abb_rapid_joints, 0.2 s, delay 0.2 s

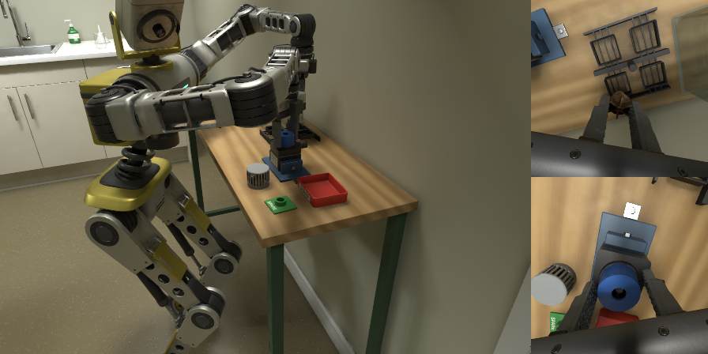R joints 99 7 -88 95 -81 93 -58, 371 48 90, 0 0 -100, 55 84 0, 59. L joints 132 56 -119 111 113 -90 48, 393 256 145, 0 0 -100, 1 100 0, 26. Torso joints 331. Base. Camera 482 -887 483, -16 86 -48, 99 17 -2
T_ROB_R: MoveAbsJ [99.1,7.0,-87.7,95.3,-80.9,92.5,-58.0], vmax, fine, tool0;
T_ROB_R: g_MoveTo 58.6;
T_ROB_L: MoveAbsJ [132.1,56.4,-118.5,111.2,113.1,-89.6,48.2], vmax, fine, tool0;
T_ROB_L: g_MoveTo 25.6;
Set_torso [331.3];
Set_base [0.0,0.0,0.0];

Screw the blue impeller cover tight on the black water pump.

T_ROB_R: MoveAbsJ [99.1,7.0,-87.7,95.2,-80.9,92.5,-58.5], vmax, fine, tool0;
T_ROB_R: g_MoveTo 18.6;
T_ROB_L: g_MoveTo 20.0;
Set_base [0.0,-0.1,0.0];
